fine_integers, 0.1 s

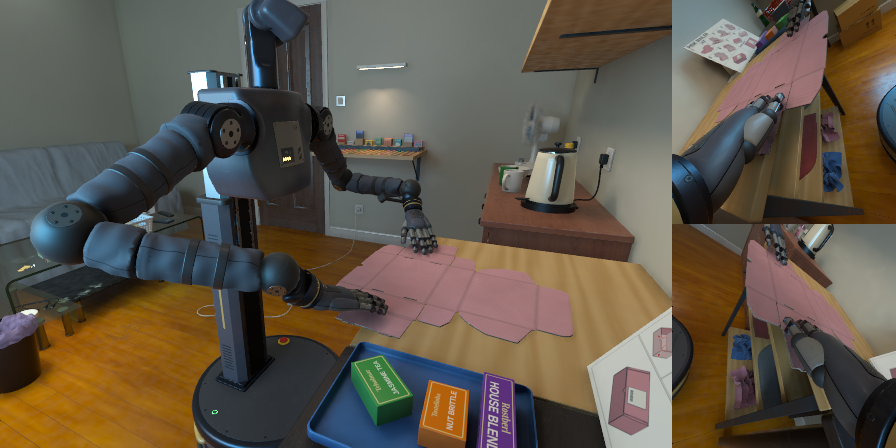R 373 -238 721, 9 14 -99, 50 85 17, 30, tips 55 104 74, 27 143 97, 4 155 100, -18 145 98, -40 123 85. L 408 248 721, 8 -15 -99, -43 89 -17, 30, tips 55 -104 74, 27 -143 97, 4 -154 100, -17 -145 98, -40 -122 87. Base. Camera 631 -799 1154, -41 86 -31, 91 43 -1
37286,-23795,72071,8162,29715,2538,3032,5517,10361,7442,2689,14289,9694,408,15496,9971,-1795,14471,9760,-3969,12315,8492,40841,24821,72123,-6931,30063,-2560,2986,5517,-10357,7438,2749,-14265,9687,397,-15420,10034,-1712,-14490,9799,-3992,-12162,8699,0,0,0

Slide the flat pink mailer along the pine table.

37000,-24009,71855,8123,29905,2174,1496,5475,10380,7458,2687,14007,9961,607,14625,10874,-1784,14319,9965,-3982,12333,8471,40534,24812,71906,-6809,30267,-2163,1531,5549,-10302,7434,2649,-14265,9787,689,-14619,10936,-1612,-14490,9799,-3975,-12317,8491,-3,0,-1
